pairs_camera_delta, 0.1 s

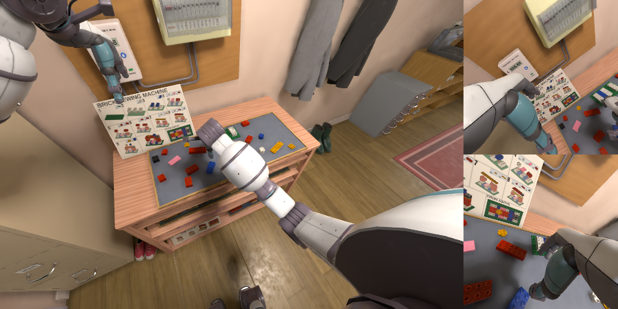R -100 -33 840, -2 62 79, 1 -79 62, 75, tips 22 10 153, 33 106 154, 9 106 154. L -324 -204 477, 0 62 78, 33 74 -59, 119, tips 22 14 152, 30 -130 154, 6 -130 154. Camera 1497, 0 -62 -78

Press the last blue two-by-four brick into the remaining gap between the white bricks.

R: position x=-6 y=+41 z=-26 rotation rx=-0.5 ry=+5.5 rz=+6.2 grip=-1 thumb thumb_x=+0 thumb_y=+0 thumb_z=+0 index index_x=+0 index_y=+0 index_z=+0 middle middle_x=+0 middle_y=+0 middle_z=+0 | L: position x=+0 y=+0 z=+1
